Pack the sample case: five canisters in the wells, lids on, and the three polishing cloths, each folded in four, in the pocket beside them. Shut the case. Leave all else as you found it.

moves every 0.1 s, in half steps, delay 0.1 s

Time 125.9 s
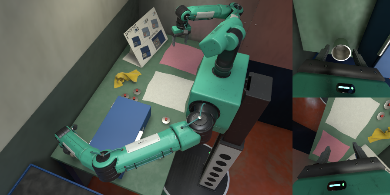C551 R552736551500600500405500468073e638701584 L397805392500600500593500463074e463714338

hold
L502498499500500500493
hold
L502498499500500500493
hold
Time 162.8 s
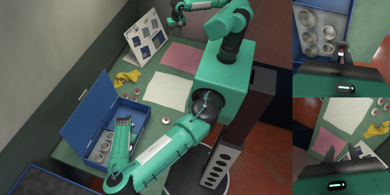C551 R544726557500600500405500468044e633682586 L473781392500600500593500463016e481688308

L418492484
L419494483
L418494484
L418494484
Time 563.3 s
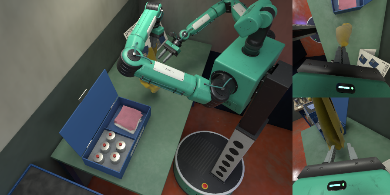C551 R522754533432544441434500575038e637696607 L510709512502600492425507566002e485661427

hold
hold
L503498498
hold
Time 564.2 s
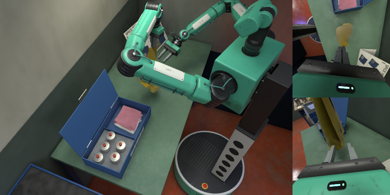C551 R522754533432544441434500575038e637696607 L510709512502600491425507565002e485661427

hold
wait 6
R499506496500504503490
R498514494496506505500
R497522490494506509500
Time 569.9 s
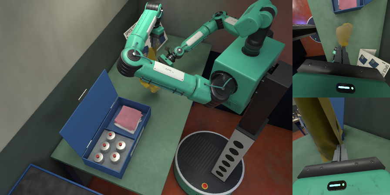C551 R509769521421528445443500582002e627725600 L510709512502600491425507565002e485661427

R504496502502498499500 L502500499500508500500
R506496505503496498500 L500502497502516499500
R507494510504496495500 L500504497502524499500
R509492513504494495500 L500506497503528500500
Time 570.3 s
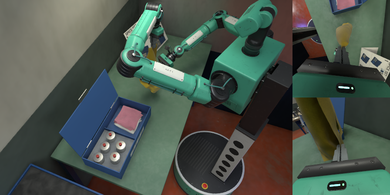C551 R510769523422530444442500581002e628723601 L510709512502600492431507572002e485661427

R512492514505492494500 L500506497503532500500
R510492515505494494500 L501506494503534498500
R510492515505494494500 L501506494503536498500
R510492515505492494500 L499508496503536500500
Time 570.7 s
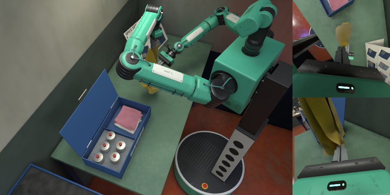C551 R511768526426535442438499578002e629718602 L509711511500600494451506587002e484664426

R510490515505492494500 L499508496503534500500
R510490515505492494500 L500506497503534498500
R510492515505492494500 L500506497503536498500
R510492515505494494500 L499508496503536500500
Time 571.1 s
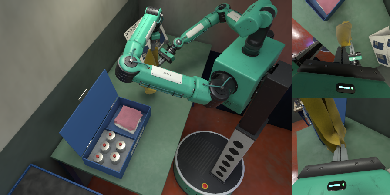C551 R513766529431540440434499575002e630713603 L509713511500600496472504596002e482667425

R512492514505494494500 L499508496503534500500
R512490514505492494500 L500506497503534498500
R510490515505492494500 L500506497503534498500
R509490516508492494500 L499508496502534499500
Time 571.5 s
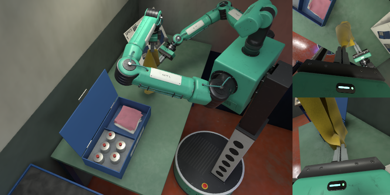C551 R516765533437547438430500571002e631709604 L508715510500600498502502600002e481670424

R509490516508492494500 L499506496503534500500
R508488514509492491500e493468500 L499506496503536500500
R505484514509492491500e486462498 L499506496502536499500
R505484514511492492500e486460498 L497506495500534500500
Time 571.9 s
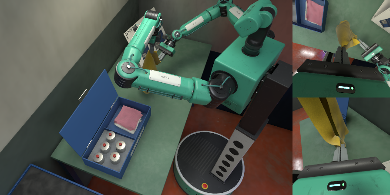C551 R517763537443554438426500567002e631703605 L507717510499600500528500596002e480673422

R503484515513492491500e488464496 L495506493500534500500
R503482515513492491500e487462495 L497506495500534500500
R504480517513492491500e483464493 L497506495500534500500
R506482515513492491500 L497508495500536500500
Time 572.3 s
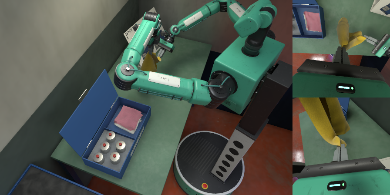C551 R517759540451563440422499562002e628694604 L506719509500600500552500585002e480675421

R504482517511494492500 L497506495500536500500
R504482517511494492500 L497506495500534500500
R506482515513492491500 L497506495500534500500
R504482517513492491500 L497506495500534500500e499506498
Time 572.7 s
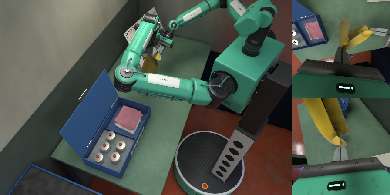C551 R518756544458571444419498558002e626686603 L505720508500600500573500569002e479677420

R504482517513492491500 L497506495500536500500
R504482517513492491500 L498506494500536500500
R504482517513492491500 L498506494500534500500
R504480517513492491500 L497506495500534500500
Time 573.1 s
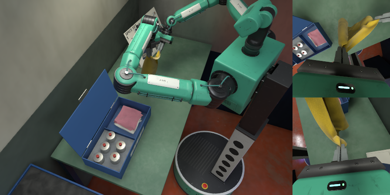C551 R518753548465578448416499554002e624680601 L504722508500600500587501549002e479679419

R506478515513492491500 L497506495500534500500
R504476517516492488500 L494506495500534500500
R502470516521492488500 L493506493500534500500
R500466514525492487500 L491508491500536500500
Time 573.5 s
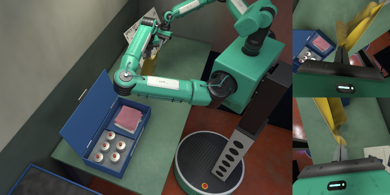C551 R519748552476587456412500548002e621673598 L502724507499600500597501522002e478681418

R500462514528492488500e469442463 L490508490500536500500
R502460513528492488500 L489508491500534500500
R500458514530492486500 L489508491500534500500
R502458516530492486500 L490508493500534500500
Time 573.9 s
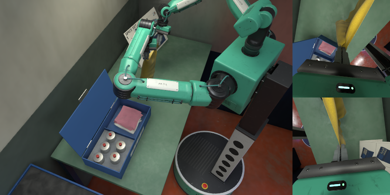C551 R519741555485595472410499544002e615661591 L500726505499600500600501499002e478684416

R500458517530492486500 L490508493500534500500e500504493
R502462516525494487500 L490508493500532500500
R503466515522494489500 L491506491498526501500
R504476512517496493500 L494502492497518500500
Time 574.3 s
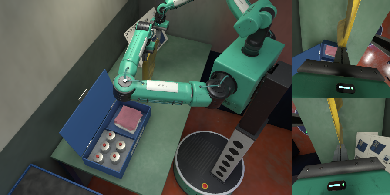C551 R518731558497600493407500538002e609652582 L497728504500600501596500471002e478685414

R504486512511498495500 L497502492497512500500
R505492511508500497500
L500500493
hold
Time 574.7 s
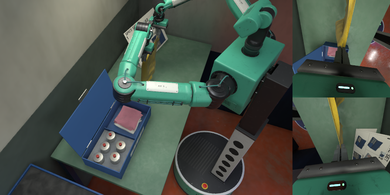C551 R518729559500600500407500536002e607648578 L496729504501600502593500464002e478686413

R507500510
hold
hold
hold
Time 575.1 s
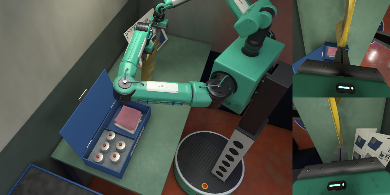C551 R518729559500600500407500536002e607648578 L496729504501600502593500464002e478686413

hold
hold
hold
hold
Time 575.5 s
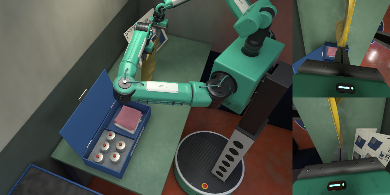C551 R518729559500600500407500536002e607648578 L496729504501600502593500464002e478686413

hold
hold
hold
R505500507 L502500496
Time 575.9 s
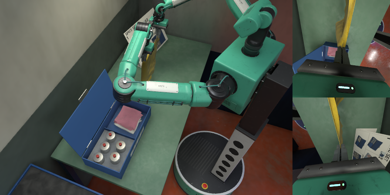C551 R518729559500600500407500536002e607648578 L496729504501600502593500464002e478686413

R504500502 L504500499
R502498496 L505500504
R500498490500500500500 L506500508
R499500488 L507498510
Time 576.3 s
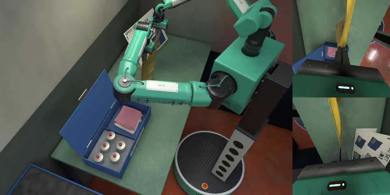C551 R517729558500600501407500537002e606648577 L496729505500600501593500464002e478686414

R499500491 L506498508
L506498505
R503498498
hold
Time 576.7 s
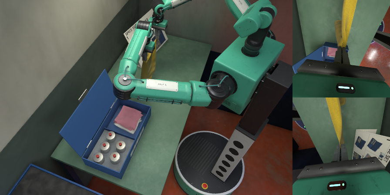C551 R516729557500600501407500537002e605648577 L497729506500600500593500464002e478686417

hold
hold
hold
R504500499
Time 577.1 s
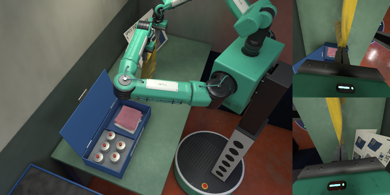C551 R517729556500600501407500537002e605648577 L497729506500600500593500464002e478686417

R506500501e496500498
hold
hold
L503498500
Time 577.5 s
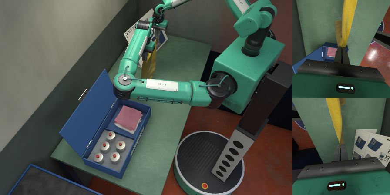C551 R517729557500600500407500537002e605647576 L497729506500600500593500464002e478686417

hold
hold
hold
hold
hold
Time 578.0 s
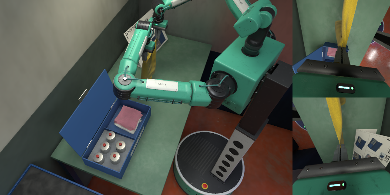C551 R517729557500600500407500537002e605647576 L497729507500600500593500464002e478686417

hold
R503494498 L506502501504500499500
R505488494 L507510500510500497500
R506480488 L510522497518498494500
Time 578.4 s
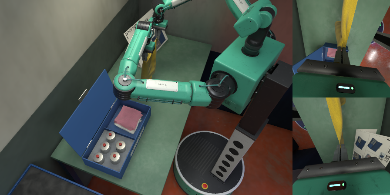C551 R517728556500600500407500537002e605647576 L497730507501600502593500464002e478686416

R506474484 L510530497523498491500
R504470482 L512536496529498489500
R504470482 L513538498531498488500
R506470481 L514536500531498488500
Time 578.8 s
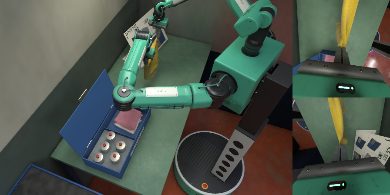C551 R517723553500600501407500537002e606645575 L499737506507598521594500466002e478693406

R508470480 L515536504532496490500
R508474480 L517536510532496490500
R509476479 L522538514530496491500
R509480479502500499500 L524540520529494492500
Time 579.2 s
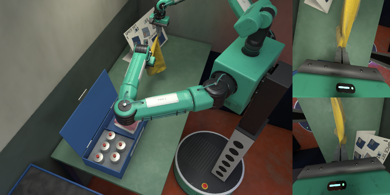C551 R518717548500600501407500537002e607642573 L502745508514589543595501468002e479702394

R509484479 L525540524529492492500e508532477
R508484477502500499500 L525538524529492492500e508530484
R510484476e497486482 L526538523527494490500
R511484477503500500500e497486482 L523536523526494491500
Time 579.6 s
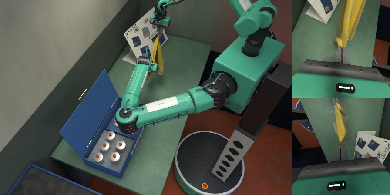C551 R520714543501600502407500537002e607639571 L507754513516577562596501473002e481709388

R509484481 L522534521524494493500
R507486485 L519526516517496496500
R507490493500498500500 L513518508510496497500
L508512504
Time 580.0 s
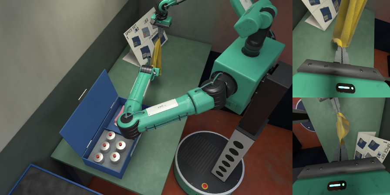C551 R521712539501600503407500536002e607636568 L510760517518565574597500477002e483716386

R503492500500500500500
hold
hold
L500506497496500501540
